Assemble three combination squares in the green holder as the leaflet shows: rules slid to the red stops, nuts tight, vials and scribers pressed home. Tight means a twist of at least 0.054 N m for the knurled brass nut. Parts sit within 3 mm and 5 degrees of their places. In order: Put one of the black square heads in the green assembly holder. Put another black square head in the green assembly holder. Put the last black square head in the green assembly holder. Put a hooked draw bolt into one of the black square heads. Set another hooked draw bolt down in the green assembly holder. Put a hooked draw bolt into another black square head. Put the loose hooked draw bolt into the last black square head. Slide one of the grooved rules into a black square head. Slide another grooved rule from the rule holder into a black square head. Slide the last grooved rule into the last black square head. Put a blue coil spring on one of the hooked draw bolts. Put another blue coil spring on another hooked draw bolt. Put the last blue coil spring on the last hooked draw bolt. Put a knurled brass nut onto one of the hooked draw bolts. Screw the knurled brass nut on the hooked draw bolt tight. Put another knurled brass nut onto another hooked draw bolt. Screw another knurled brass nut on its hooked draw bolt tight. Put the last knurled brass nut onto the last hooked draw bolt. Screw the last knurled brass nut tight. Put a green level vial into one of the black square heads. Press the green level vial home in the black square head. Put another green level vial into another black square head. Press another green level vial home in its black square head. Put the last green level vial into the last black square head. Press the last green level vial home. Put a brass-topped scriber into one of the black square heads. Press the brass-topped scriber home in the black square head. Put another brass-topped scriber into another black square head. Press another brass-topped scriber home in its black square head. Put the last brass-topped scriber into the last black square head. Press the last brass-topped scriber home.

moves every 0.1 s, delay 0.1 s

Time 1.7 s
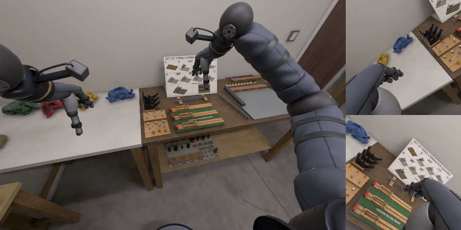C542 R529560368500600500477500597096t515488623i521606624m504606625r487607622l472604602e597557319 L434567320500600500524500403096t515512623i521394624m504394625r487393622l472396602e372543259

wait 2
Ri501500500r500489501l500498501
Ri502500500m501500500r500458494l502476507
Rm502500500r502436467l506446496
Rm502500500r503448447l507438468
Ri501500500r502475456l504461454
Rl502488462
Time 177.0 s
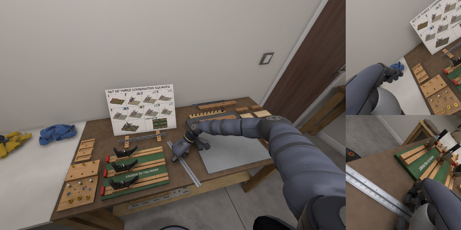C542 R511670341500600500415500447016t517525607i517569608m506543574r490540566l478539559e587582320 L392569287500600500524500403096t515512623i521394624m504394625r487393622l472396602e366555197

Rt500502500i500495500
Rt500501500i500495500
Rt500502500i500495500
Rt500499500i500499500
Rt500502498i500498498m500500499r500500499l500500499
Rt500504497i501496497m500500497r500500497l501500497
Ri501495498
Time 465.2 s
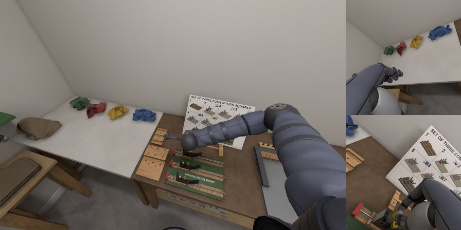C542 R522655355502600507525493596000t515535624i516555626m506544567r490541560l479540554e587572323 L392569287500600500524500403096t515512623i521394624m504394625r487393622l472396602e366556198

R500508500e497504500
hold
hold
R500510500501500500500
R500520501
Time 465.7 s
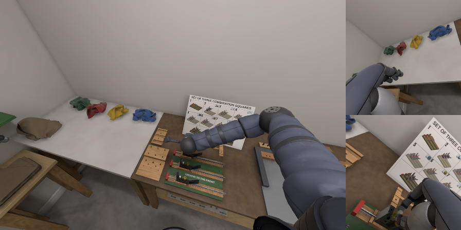C542 R522660356502600508527492596000t515535624i516555626m506544567r490541560l479540554e585575323 L392569287500600500524500403096t515512623i521394624m504394625r487393622l472396602e366556198

R500519501501500500500
R500511501
R500504500
hold
hold
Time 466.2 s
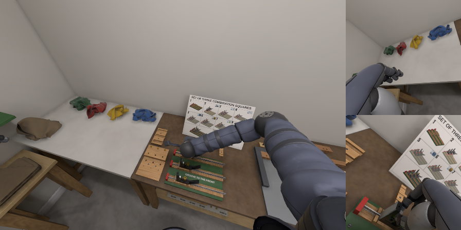C542 R522667356502600509527491596000t515535624i516555626m506544567r490541560l479540554e583579322 L392569287500600500524500403096t515512623i521394624m504394625r487393622l472396602e366556197

hold
R500505500
R500509500
R500508499
R500505500
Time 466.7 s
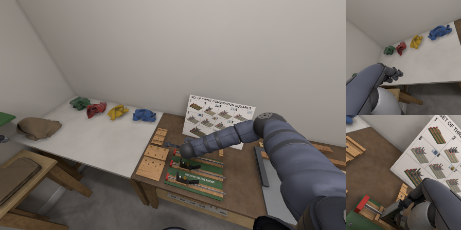C542 R522669356502600509527491596000t515535624i516555626m506544567r490541560l479540554e583581322 L392569287500600500524500403096t515512623i521394624m504394625r487393622l472396602e366556197

hold
hold
hold
Rt501503499i501496499
Rt501500500i500499500
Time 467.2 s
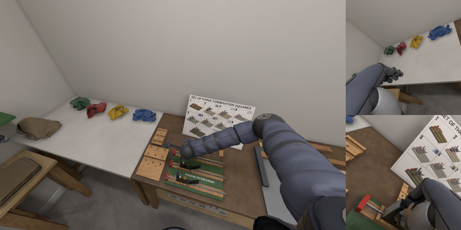C542 R522670356502600509527491596000t515535624i516555626m506544567r490541560l479540554e582582322 L392569287500600500523500403096t515512623i521394624m504394625r487393622l472396602e366556197

Rt500498500i500501500
Rt500497500i500503500
Rt500496500i500504500
Rt500494500i499509499m500500502r500500502l500500501
Rt500497500r500499503l500500502
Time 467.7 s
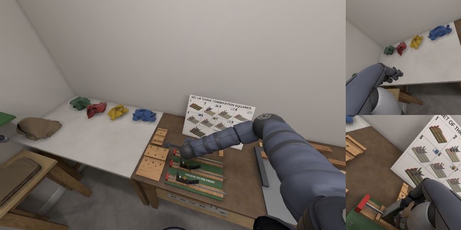C542 R522670356502600509527491596005t515531624i516558626m506544567r490541560l479540554e582582322 L392569287500600500524500403096t515512623i521394624m504394625r487393622l472396602e366556197

Rt500499500i499505499m500500502r500498503
Rt500501500m500500502r500499503l500500502
Rm500500502
R500496500t500501500m500500502r500500502l500500502
R500488499m500500502r500500502e502492502
R499486495m500500502e502491502
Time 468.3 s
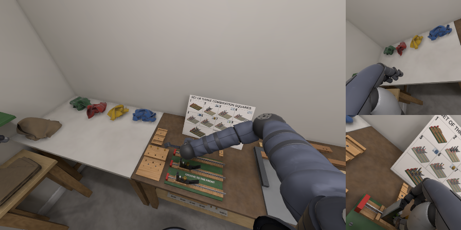C542 R522670356502600509527491596010t515529624i515564625m507544571r490540564l478540557e582581322 L392569287500600500524500403096t515512623i521394624m504394625r487393622l472396602e366556197

R497492488498500500500l501499502e500496501
R497500487m500500502e498500501
R497505492l500499501e497504500
R498507497
R500507498m500499501
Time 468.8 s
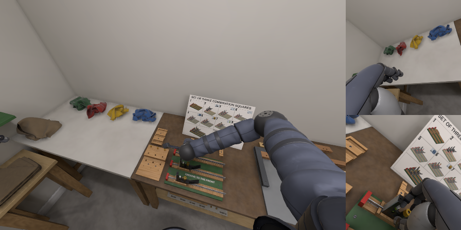C542 R521667351502600507528493596010t515530624i515564625m507544573r490540566l479539560e582580323 L392569287500600500524500403096t515512623i521394624m504394625r487393622l472396602e366556198

R501507499
R501509498499500500500
R501511498i500500501
R501513498
R501514498
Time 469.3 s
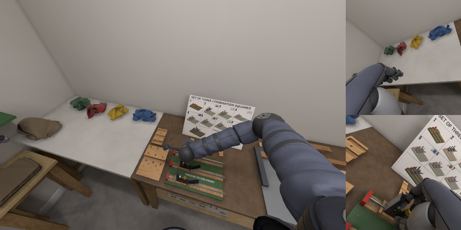C542 R520668352502600509528491596009t515530624i515564625m507543574r490540566l478539560e582581323 L392569287500600500524500403096t515512623i521394624m504394625r487393622l472396602e366556198

hold
Ri500501501
hold
Ri500502501
R500504497
R500486497e505488502
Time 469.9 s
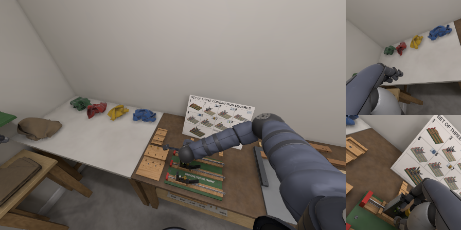C542 R520668352502600510528490596009t515530624i515564625m507543574r490540566l478539560e582582323 L392569287500600500524500403096t515512623i521394624m504394625r487393622l472396602e366556198

R500466500e509479503
R499450502e511472503
R496446501i500499500e508472503
R492445501e503471504
R484454506e494477506
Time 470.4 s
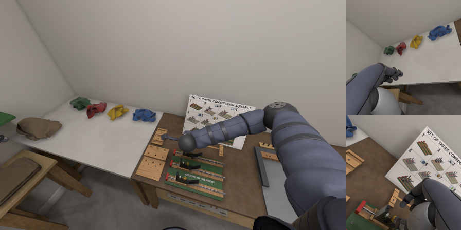C542 R519646351502600507528493596009t515530624i515564626m507543574r490540566l478539560e586571324 L392569287500600500523500403096t515512623i521394624m504394625r487393622l472396602e366556198

R471466512e479484510
R463489515e466495512
R462515515
R465534513
R471543511
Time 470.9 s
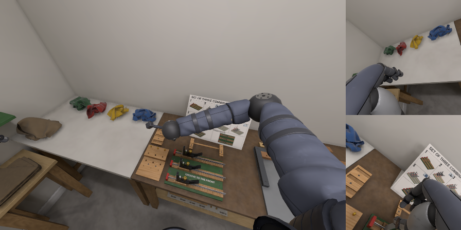C542 R503640357502600506528493596009t515530624i515564626m507543574r490540566l478539560e574565328 L392569287500600500524500403096t515512623i521394624m504394625r487393622l472396602e366556197

R477548509e468527499
R481551507
R485550506
R491548503
R496535501e487520493
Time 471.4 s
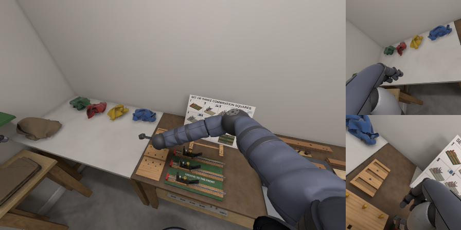C542 R491665362503600506528493596009t515530624i515564626m507543574r490540566l478539560e556581327 L392569287500600500524500403096t515512623i521394624m504394625r487393622l472396602e366556198

R499517500
hold
hold
hold
R496506501
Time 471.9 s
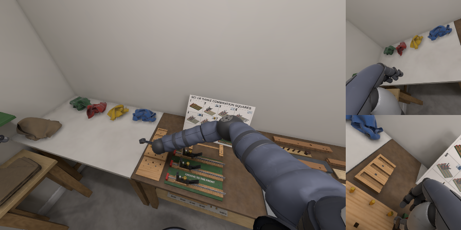C542 R490672362502600507528493596009t515530624i515564626m507543574r490540566l478539560e553586325 L392569287500600500523500403096t515512623i521394624m504394625r487393622l472396602e366556198

R493512501
R494513500
R498512500
R500507500
hold
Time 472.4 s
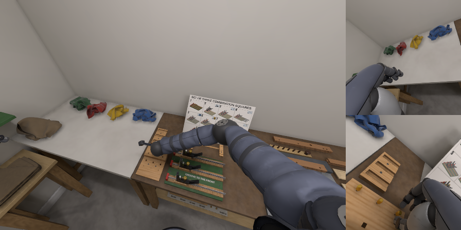C542 R488678362502600507527493596009t515530624i515564626m507543574r490540566l478539560e550590324 L392569287500600500524500403096t515512623i521394624m504394625r487393622l472396602e366556198

R501500500
hold
Rt500504500i500494500
Rt500505500i501493500
Ri501493499
Rt500504500i501493499
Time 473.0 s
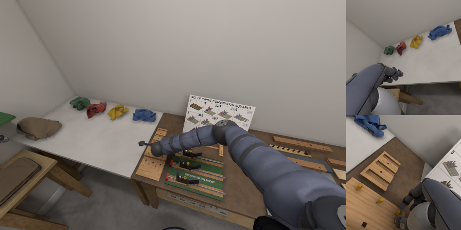C542 R489678362502600507528493596004t515532624i516560626m507543574r490540566l478539560e549590324 L392569287500600500524500403096t515512623i521394624m504394625r487393622l472396602e366556198

Rt500504500i501494500
Rt500501500i500499500
Rt500505498i500496498m500500499r500501499l501500499
Ri501494497m500500497r500500497l501500497
R500499500t501511498i501493498
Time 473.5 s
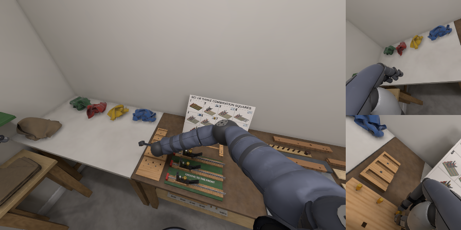C542 R489678362502600507528493596000t515534625i516554626m507543574r490540566l478539559e549590324 L392569287500600500524500403096t515512623i521394624m504394625r487393622l472396602e366556198

R500491500i501494498m500500497r500500497
R501482498t501510498m500500497r500500497l500500498e506489505
R504473490m500500497l500501498e512484507
R509468480e517481508
R513469471m500500497r499501498l500501498e520483506
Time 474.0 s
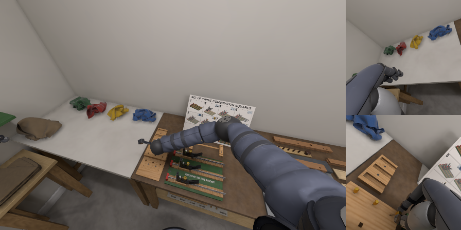C542 R489671361502600507527493596000t515534625i516553626m507543569r491540561l479539556e552586325 L392569287500600500524500403096t515512623i521394624m504394625r487393622l472396602e366556197

R516472465e520486504
R516474463499500500500e519489502
R517475462e516491501
R517476461499500499500e514492501
R517478460e511495500
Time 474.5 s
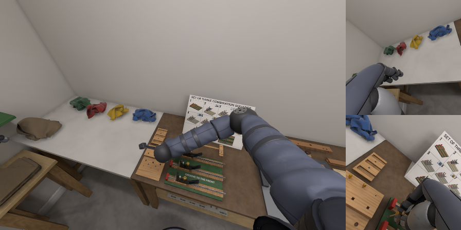C542 R497655343502600507527493596000t515534625i516553626m507543566r490541559l478540554e563579328 L392569287500600500523500403096t515512623i521394624m504394625r487393622l472396602e366556197

R517480459e509498499
R517485459499501499500e506502499
R515499466e502508498
R510511476
R505511487
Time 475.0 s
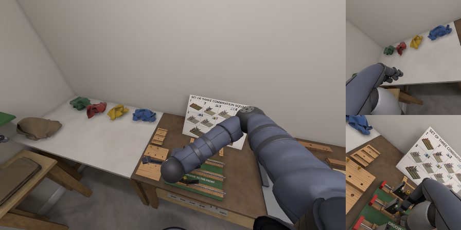C542 R506647322503600506528493596000t515534625i516553626m507543566r490541559l478540554e567579327 L392569287500600500524500403096t515512623i521394624m504394625r487393622l472396602e366556198

hold
hold
hold
R500500502494500500500
R501501504490500500500
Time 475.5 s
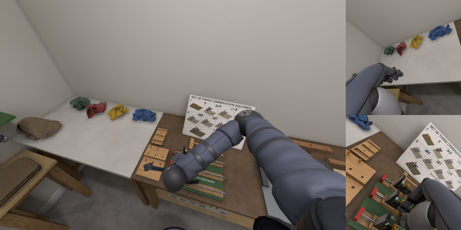C542 R507650318503600505528495596000t515534625i516553626m507543566r490541559l478540554e567581326 L392569287500600500523500403096t515512623i521394624m504394625r487393622l472396602e366556198

R502502504493500500500
R501502502
R500503500
R500503499
R500503500
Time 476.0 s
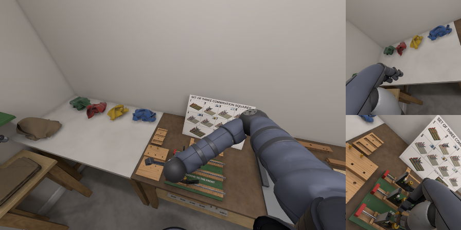C542 R508651319503600496528503596000t515534625i516553626m507543566r490541559l478540554e570580326 L392569287500600500524500403096t515512623i521394624m504394625r487393622l472396602e366556198

R500503500
hold
hold
Rt502511497i501496499m500501500r500501500
hold
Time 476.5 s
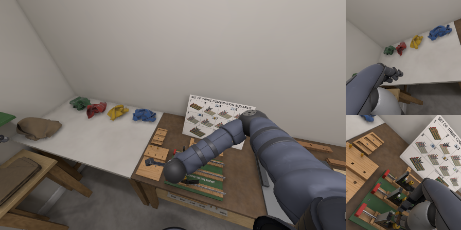C542 R508652319503600496528503596000t515534625i516553626m507543566r490541559l478540554e570581326 L392569287500600500524500403096t515512623i521394624m504394625r487393622l472396602e366556198

R500501500
R500506500
R500512500
R500515500e498505499
R500514500e498504499
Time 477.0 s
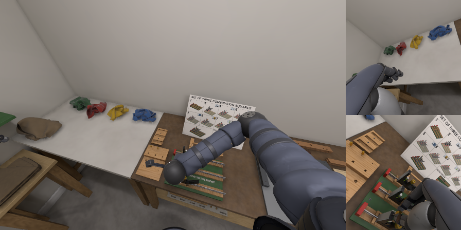C542 R508656319503600496528503596000t516535625i517554626m507544566r490541559l478540554e570582325 L392569287500600500524500403096t515512623i521394624m504394625r487393622l472396602e366556198

R500510500e499504499
R500506500e501502500
R501503500
hold
hold
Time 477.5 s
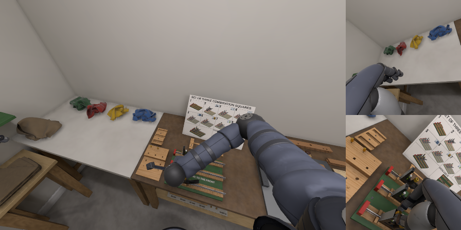C542 R508660319503600496528503596000t516535625i517554626m507544566r490541559l478540554e569584325 L392569287500600500524500403096t515512623i521394624m504394625r487393622l472396602e366556198

R500500500
Rt501507498i500495498
Rt500502500i500498500
Rt500499500i500501500
Rt500498500i500503501
Rt500498499i500505500
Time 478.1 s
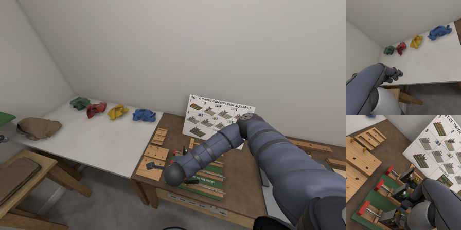C542 R508660319503600496528503596001t515533626i517553626m507544566r490541559l478540554e569584325 L392569287500600500524500403096t515512623i521394624m504394625r487393622l472396602e366556198

Rt500497500i499507501
Rt500493499i499512499m500499504r500500502l500500502
Rt500496499i499511499m500499505
Rt500500499i499507499m500500506
Ri499502499m500500502r500500502l500500502
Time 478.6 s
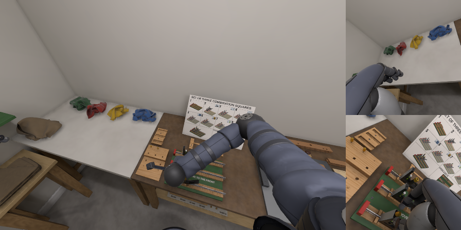C542 R508660319503600496528503596011t515527625i516562626m507543570r490541561l478540555e569584325 L392569287500600500523500403096t515512623i521394624m504394625r487393622l472396602e366556198

R500498500m500500502
R500492499m499500502r500500502
R499486497501500501500r500500502l500500502
R497490490505500501500r500500502
R496497484509499501500r500500502
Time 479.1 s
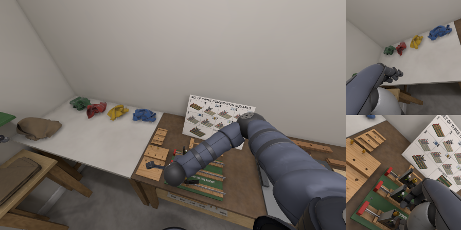C542 R507657319503600497528502596010t515529624i515564625m506543574r490541563l478540557e569583325 L392569287500600500523500403096t515512623i521394624m504394625r487393622l472396602e366556197

R496503486507499500500l501499501
R498506492504500500500r500499501
R499507497r500499501
R500507499
R501508499i500499500e498501500
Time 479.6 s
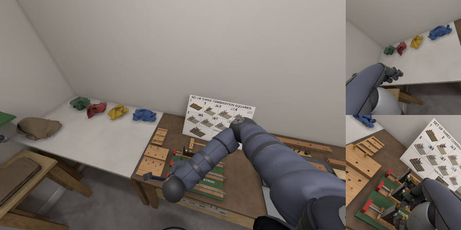C542 R506657314502600507527493596010t515529624i515564625m506543574r490541566l479539559e564588324 L392569287500600500523500403096t515512623i521394624m504394625r487393622l472396602e366556198

R501510499
R500512499
R500514498i500500501
hold
R501514498
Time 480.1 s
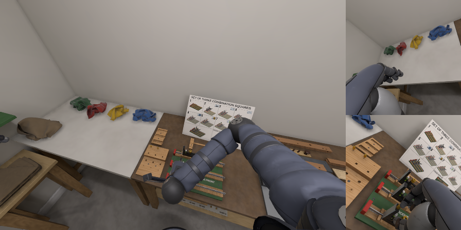C542 R505658315502600510528490596009t515529624i515564625m506543574r490540566l479539559e563588325 L392569287500600500524500403096t515512623i521394624m504394625r487393622l472396602e366556198

hold
Rt500501500
R501512499
R500500501
R497489506i500500501
R489490523e500485506
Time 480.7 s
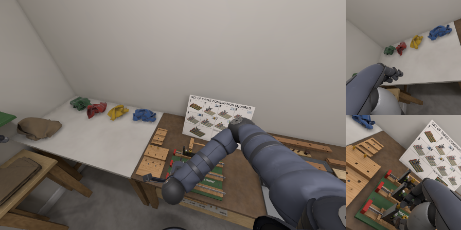C542 R506657314502600509527491596009t516530624i515565626m506543574r490540566l479539559e563588325 L392569287500600500524500403096t515512623i521394624m504394625r487393622l472396602e366556198

R482499536e495485506
R478507541e492490504
R477510542i500500499e490495502
R478512542e488499501
R479512542e485500501
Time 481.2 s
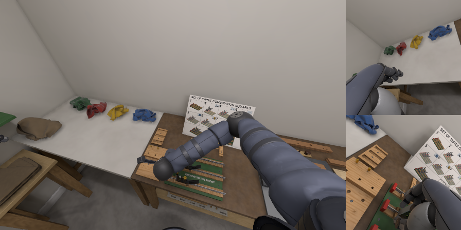C542 R496658331502600506527493596009t516530624i515564626m506543574r490540566l479539559e560583327 L392569287500600500524500403096t515512623i521394624m504394625r487393622l472396602e366556198

R479513542e483501500
R478513542e480503499
R478514541e478505497
R479516539e475506496
R483519533
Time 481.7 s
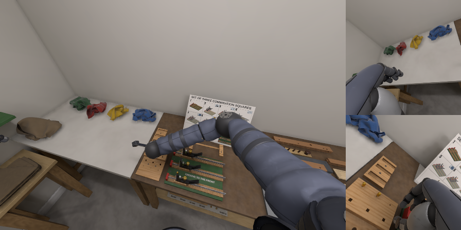C542 R484665354502600506527493596009t516530624i515564625m506544574r490540566l479539559e550584326 L392569287500600500524500403096t515512623i521394624m504394625r487393622l472396602e366556198

R488520525
R494513513
hold
hold
hold
